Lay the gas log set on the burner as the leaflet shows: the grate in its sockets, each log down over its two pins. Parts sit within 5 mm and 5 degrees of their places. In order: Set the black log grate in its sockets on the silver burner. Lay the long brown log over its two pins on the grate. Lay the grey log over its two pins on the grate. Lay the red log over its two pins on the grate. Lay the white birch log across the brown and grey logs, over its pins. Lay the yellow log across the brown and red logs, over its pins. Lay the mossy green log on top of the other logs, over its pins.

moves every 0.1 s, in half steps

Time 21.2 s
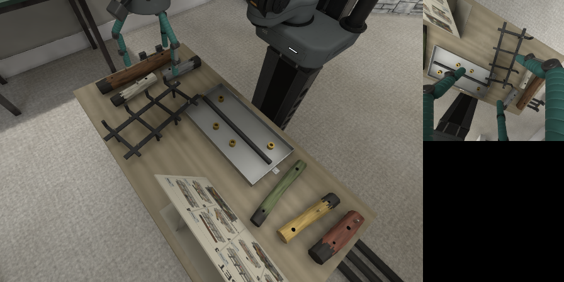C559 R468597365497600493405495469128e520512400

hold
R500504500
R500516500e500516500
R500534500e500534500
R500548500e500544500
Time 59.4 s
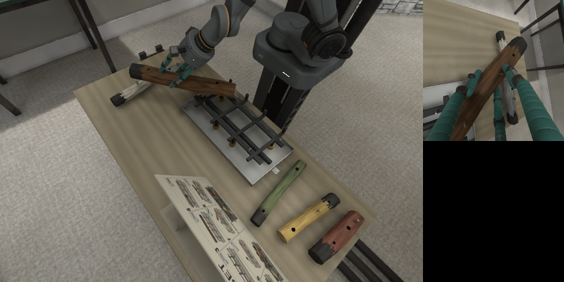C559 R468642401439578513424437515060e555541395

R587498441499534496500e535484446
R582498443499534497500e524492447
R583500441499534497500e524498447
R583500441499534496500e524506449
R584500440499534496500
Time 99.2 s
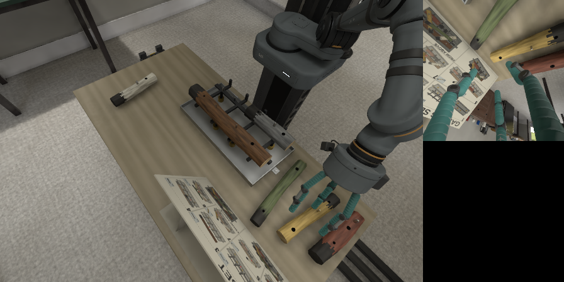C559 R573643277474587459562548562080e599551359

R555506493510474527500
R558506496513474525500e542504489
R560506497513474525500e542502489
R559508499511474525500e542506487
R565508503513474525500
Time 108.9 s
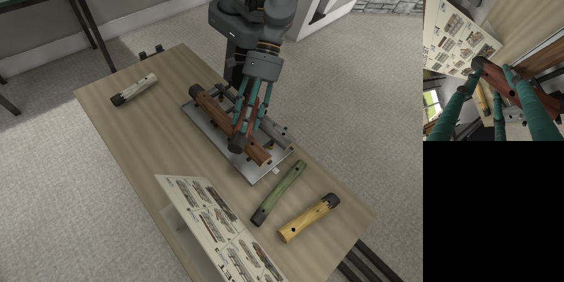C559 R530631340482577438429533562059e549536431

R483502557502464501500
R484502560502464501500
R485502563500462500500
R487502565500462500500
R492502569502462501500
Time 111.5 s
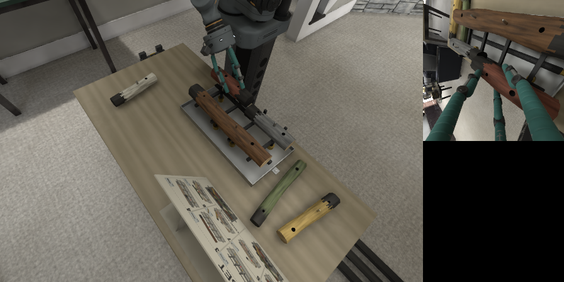C559 R529647395541577451409531474059e523539446

R492506497499502502500
R494506498
R496506499
R498508499
R499510502
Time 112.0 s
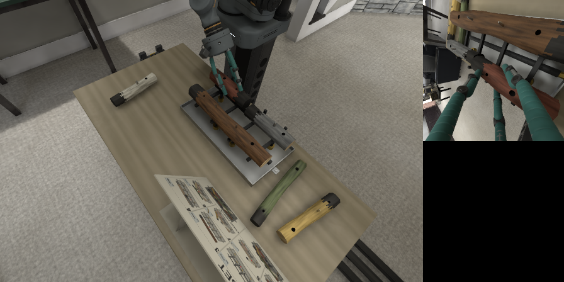C559 R527650395540577451408530474059e521540445

R499510502
R499510502
R500508500
R500508500
R499510502
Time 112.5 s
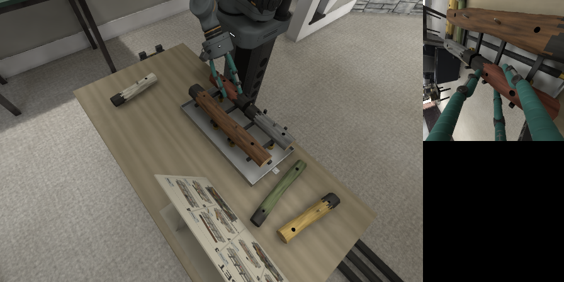C559 R527653395540577451408530474059e519542443

R499508502
hold
hold
R500498500
hold
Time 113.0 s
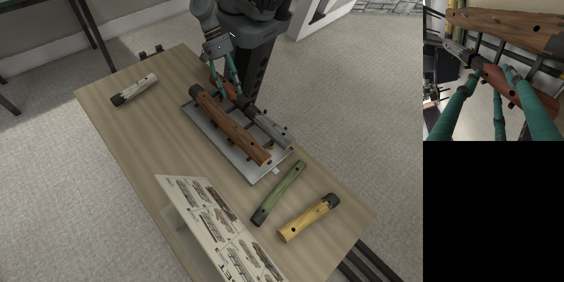C559 R527653395539577450408530474059e519543443

hold
hold
R500500500500500500521
hold
hold
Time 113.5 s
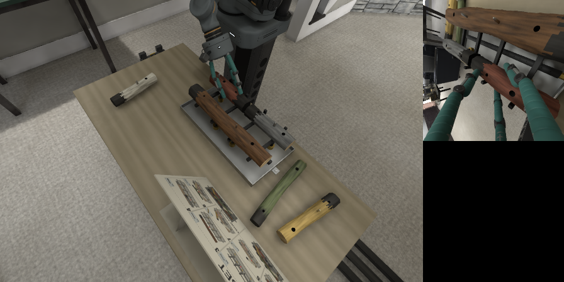C559 R527653395540577450408530474071e519543443

hold
hold
hold
R499496502
R496486505
R492472510
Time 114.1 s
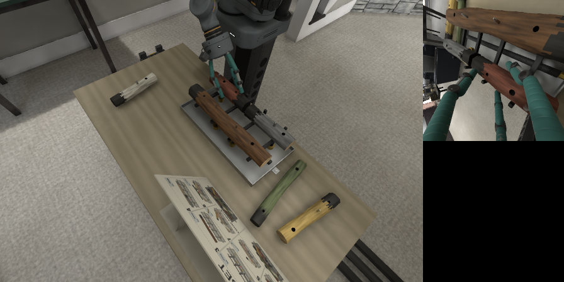C559 R527652395539577450408530474080e519542444

R487452515
R479444518500502500500e535472535
R471452518500508500500
R463466517500514500500
R444478517500524500500
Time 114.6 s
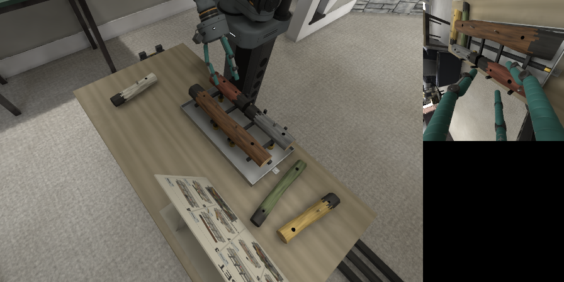C559 R521640400536578448407530480080e526535451

R428486518501530498490
R422490520501534498500
R417494521502536501500
R417502521502538501500
R416510522502538501500
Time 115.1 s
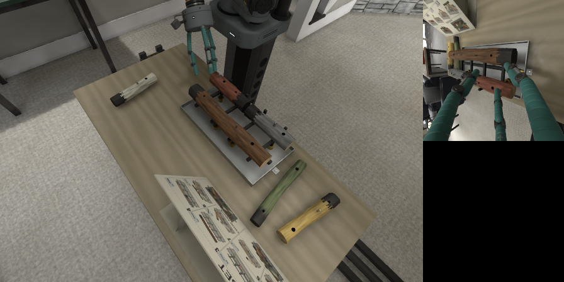C559 R499638405518578440405530511070e522534456

R416512522500536500500
R415512522500536500500
R416514522502538501500
R416514524502538501500
R416512524502538501500
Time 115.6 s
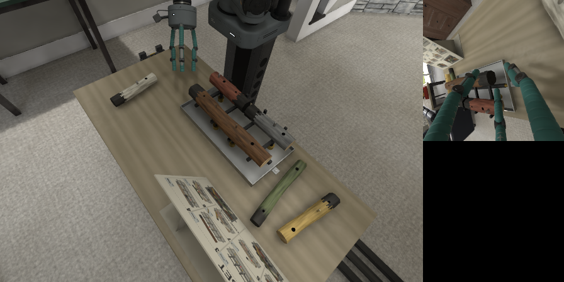C559 R479641411499578438413531539070e513536458

R416512524502538501500
R416514522501536503500
R416516522501536503500
R416516524502538501500
R416516524502538501500
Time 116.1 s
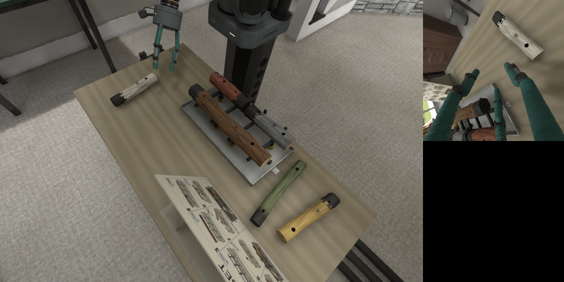C559 R454645418476579443434530569070e505539459

R418520525500538500500e477522501
R420522524500536500500
R427522522502532501500
R437522519501528503500
R456522513501522503500
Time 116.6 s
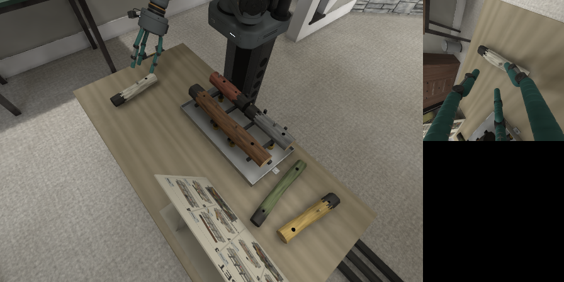C559 R435651424462579452457530585070e497545459

R477518507502514501500
R491508503
hold
R500500500499500502500
hold
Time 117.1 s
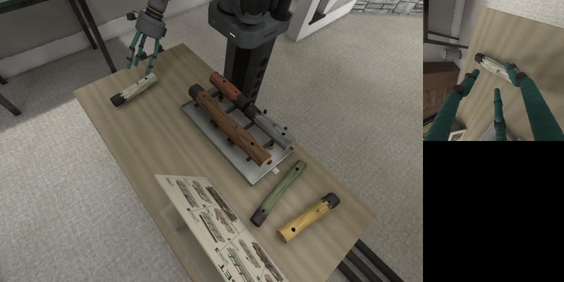C559 R430654426457579456464530589070e496547458

hold
hold
R491504490
R480510478
R466520463
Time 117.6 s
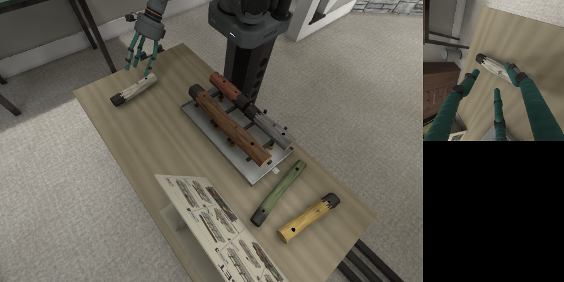C559 R428655424457579456464530588070e494549457

R457528454
R449534445
R446538442498500499500
R457548454
R468554468
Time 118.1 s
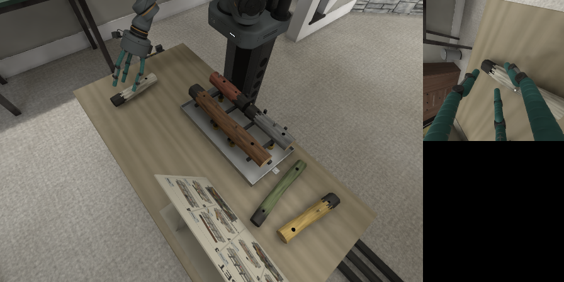C559 R415665410458579456464531588070e482559448

R483546482499502502500
R491532489
R495516496
hold
hold
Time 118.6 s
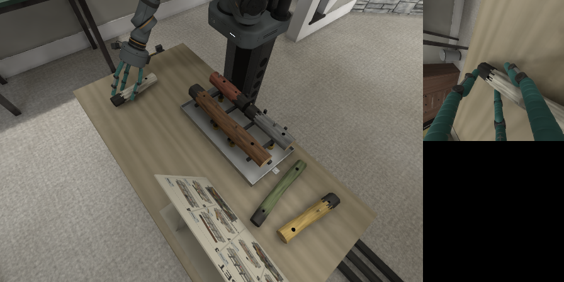C559 R412672407457579456465531588070e479567446

R500500500500500500460
R500500500500500500460
R500500500500500500460
R500500500500500500460
R499500502500500500460
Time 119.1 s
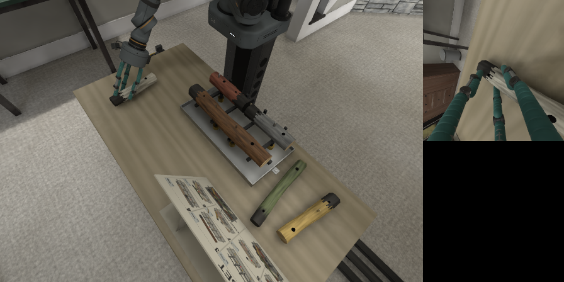C559 R413672407457579456465531588051e479567446

R499500502500500500490
R500500500500500500490
R500500500500500500490
R500498500
R498488499
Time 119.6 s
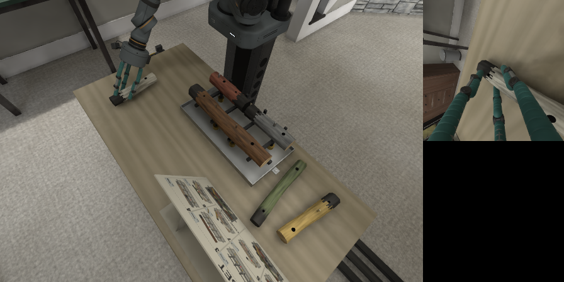C559 R413672407457579456465531588050e479567446

R498472499
R500452500
R502432501
R502416501
R500410500
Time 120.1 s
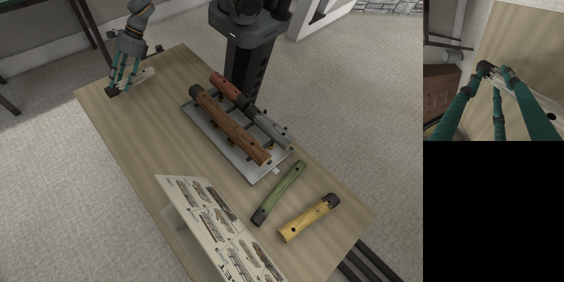C559 R413658407457579456465530589050e482555446

R500414500
R499426502
R499446502
R500464500
R501480498
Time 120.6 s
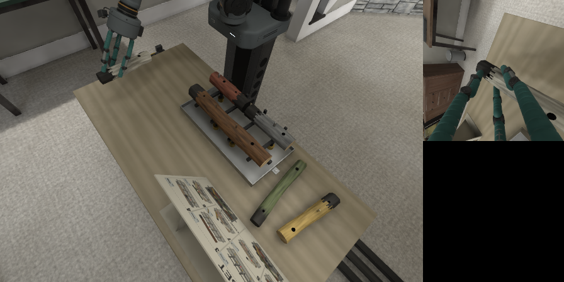C559 R413641407457579456465531588050e486542448

hold
R500500500
hold
hold
B500506500
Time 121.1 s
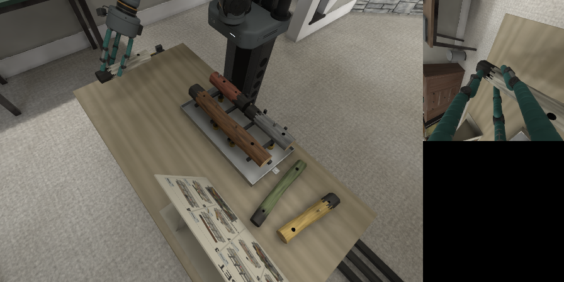C559 R412640407457579455465531588050e486542448

B500517500
B500529500
B500540499
B500549499
B500557499
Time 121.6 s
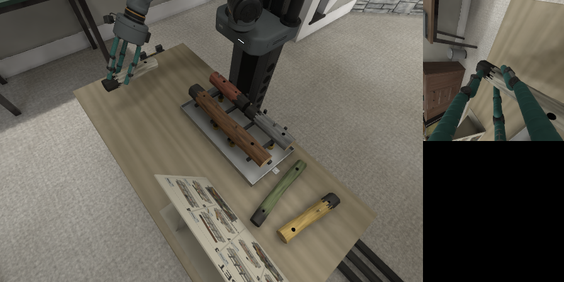C559 R421640397457579455465531588050e496542436

B500562500
B501565499
B501565499
B500563499
B500559500
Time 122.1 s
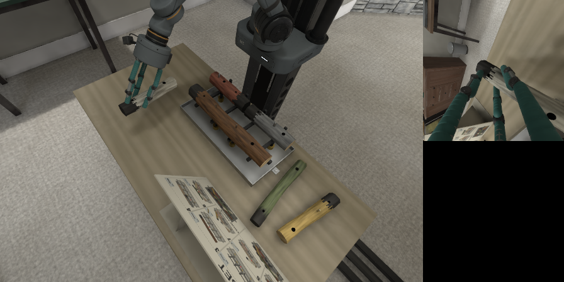C559 R442640370457579456465531588050e518542409

B500554499
B500546499
B500536500
R499498504501500498500 B500525500
B500513500
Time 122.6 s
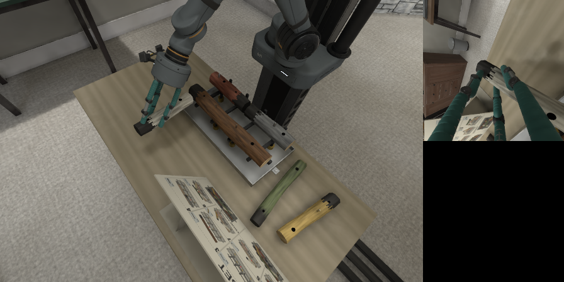C559 R459640350457579456465530589050e532541391

hold
hold
hold
hold
hold
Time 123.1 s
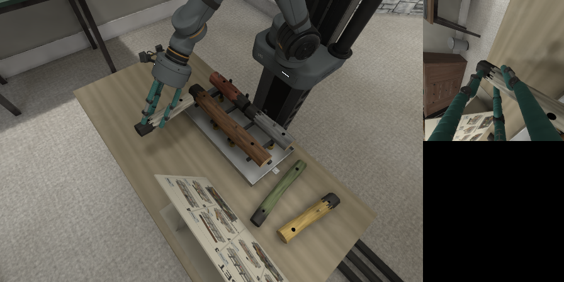C559 R459640350457579456465531589050e533541390

hold
hold
R513492500
R525482500500502500500
R546474501501506498500
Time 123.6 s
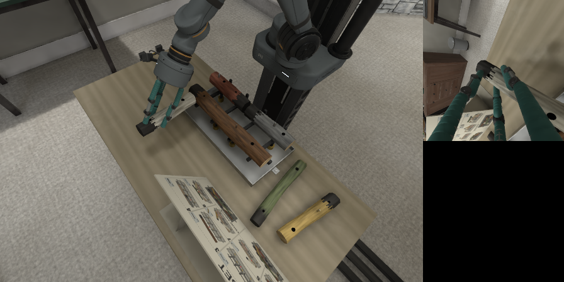C559 R461638349457579456466531589050e536540391

R565472501503508499500
R582470500503512499500
R595472500503516499500
R601482500503520499500
R603496501503522497500
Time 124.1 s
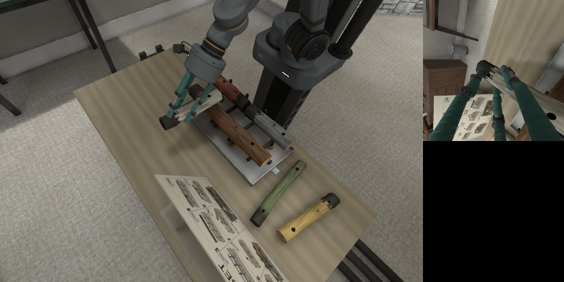C559 R483631349452579463478530593050e560532391

R603504501503526497500
R603506501503528497500
R602506503501532496500e581496504
R598508503501534496500e575502502
R595510505504534495500e564506498
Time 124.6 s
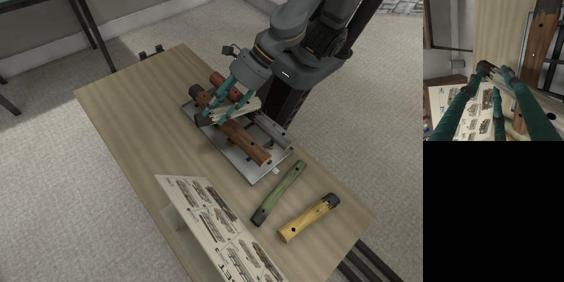C559 R510631350445581478505530595050e583530393

R588508502504534495500
R575508502501532496500
R561510501501526496500
R544512502501518496500
R527514501501512498500
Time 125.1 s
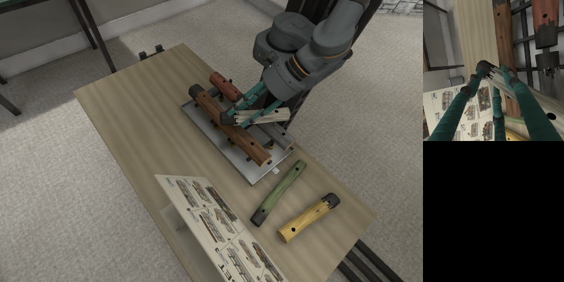C559 R529633350444582494530528591050e593531390

R513510500
hold
hold
hold
hold
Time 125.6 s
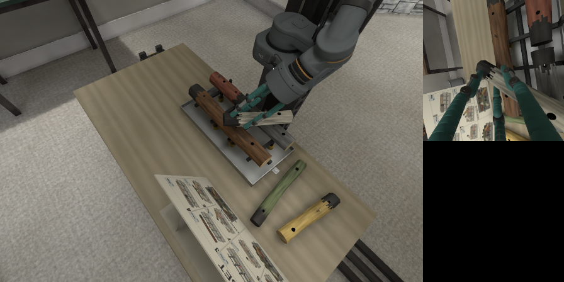C559 R530635350443582495532528590050e593532389

R502502501501500498500
R504506501503500497500
R504510501
R504510501503500497500
R506510502503500499500
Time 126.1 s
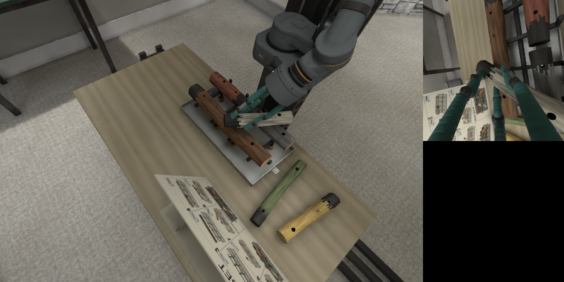C559 R531637350445583497533525591050e592532388

R502510501
R502510501
R500510500501500498500
R499510502
R499512502
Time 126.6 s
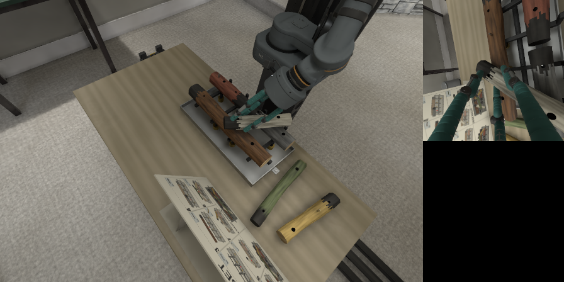C559 R531640350445583497533525591050e591533385

R501512503
R502510501
R502510501
R501508503
R501506503
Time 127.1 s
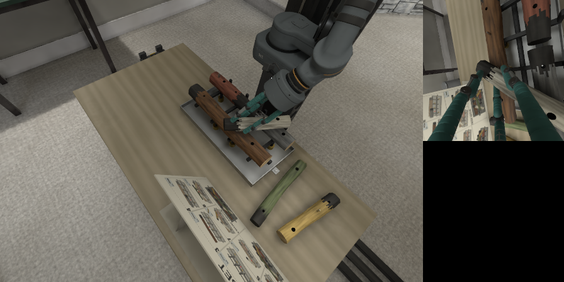C559 R531642350444583497533525591050e591534384

hold
hold
R500500500500500500500
hold
R500500500501500498500
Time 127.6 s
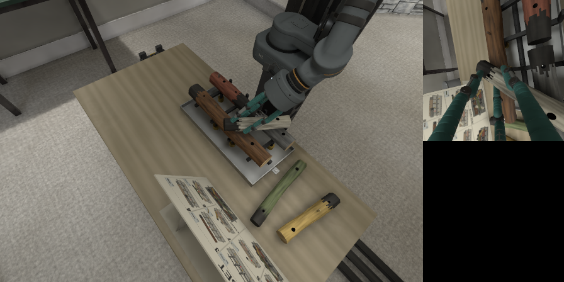C559 R531642350444583497533526591050e591534384

hold
R500498500
hold
hold
hold
R500500500499500502520
